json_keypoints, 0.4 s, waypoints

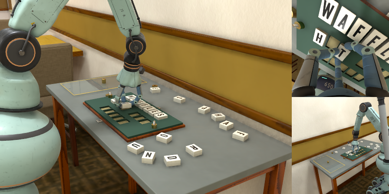R 364 -22 36, -2 24 -97, -26 -94 -23, 26, tips 0 -11 140, 25 6 145, -26 6 145. Base. Camera -434 -941 498, 66 67 -34, 71 -71 0
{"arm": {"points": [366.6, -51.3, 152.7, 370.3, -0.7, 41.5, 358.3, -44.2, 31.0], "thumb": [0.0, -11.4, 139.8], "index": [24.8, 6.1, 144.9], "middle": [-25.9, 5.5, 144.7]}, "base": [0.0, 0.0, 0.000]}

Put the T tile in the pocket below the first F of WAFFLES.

{"arm": {"points": [352.1, -62.2, 144.9, 368.5, 3.5, 41.4, 354.7, -51.4, 21.7], "thumb": [0.0, -22.0, 142.3], "index": [31.3, 11.3, 145.6], "middle": [-31.5, 11.3, 145.3]}, "base": [0.1, 0.1, 0.000]}
